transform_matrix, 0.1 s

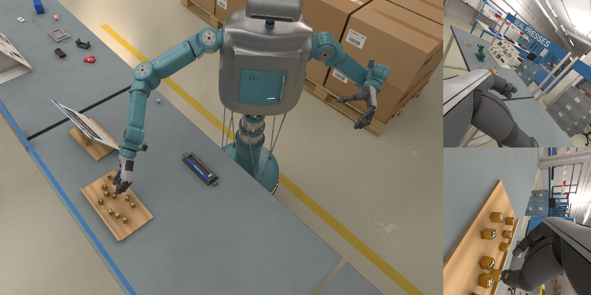R 597 -575 79, 26 -61 -75, 92 39 0, 17, tips 15 25 124, 15 69 126, 6 43 74. L 416 281 384, 39 -89 -25, -90 -42 8, 96, tips 15 12 123, 21 -106 124, 4 -106 125. Base. Camera 1277 -171 1251, -61 0 -79, -4 100 3
right matrix: -0.298 0.919 0.258 0.597 0.689 0.394 -0.608 -0.575 -0.661 -0.004 -0.750 0.079; gripper: 0.017; thumb: 0.015 0.025 0.124; index: 0.015 0.069 0.126; middle: 0.006 0.043 0.074
left matrix: 0.171 -0.905 0.390 0.416 -0.193 -0.419 -0.887 0.281 0.966 0.076 -0.246 0.384; gripper: 0.096; thumb: 0.015 0.012 0.123; index: 0.021 -0.106 0.124; middle: 0.004 -0.106 0.125
base: 0.000 0.000 0.000

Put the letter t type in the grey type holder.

right matrix: -0.302 0.916 0.264 0.597 0.682 0.401 -0.611 -0.576 -0.666 -0.005 -0.746 0.079; gripper: 0.016; thumb: 0.015 0.024 0.124
left matrix: 0.171 -0.905 0.390 0.417 -0.193 -0.419 -0.887 0.281 0.966 0.077 -0.246 0.384
